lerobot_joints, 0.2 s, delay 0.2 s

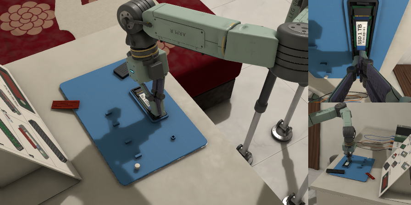R joints -30 111 98 108 79 98 20, 668 -102 796, 4 38 -92, -99 10 0, 0. Torso joints 549. Camera 1119 428 1628, -42 -50 -76, -79 61 3
{"j1.pos": -29.6, "j2.pos": 111.3, "j3.pos": 97.5, "j4.pos": 108.3, "j5.pos": 79.5, "j6.pos": 98.2, "j7.pos": 20.4, "grip.pos": 0, "t1.pos": 548.6}

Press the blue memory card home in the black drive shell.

{"j1.pos": -30.4, "j2.pos": 111.8, "j3.pos": 96.7, "j4.pos": 108.7, "j5.pos": 79.0, "j6.pos": 97.8, "j7.pos": 21.1, "grip.pos": 0, "t1.pos": 547.9}
